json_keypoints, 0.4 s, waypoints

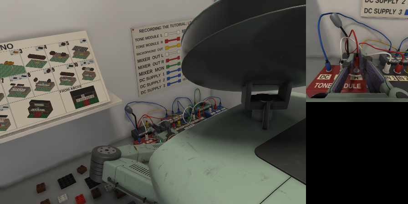R 814 -184 93, 100 0 -9, 1 -100 3, 13. Base. Camera -19 294 706, 78 -45 -43, -53 -84 -8
{"arm": {"points": [694.6, -183.9, 103.6, 814.0, -167.1, 92.3, 814.2, -200.0, 93.3]}, "base": [0.0, 0.0, 0.000]}

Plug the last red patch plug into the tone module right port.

{"arm": {"points": [694.5, -183.9, 93.3, 814.0, -170.0, 82.5, 814.2, -197.1, 83.1]}, "base": [-0.5, -0.3, 0.000]}
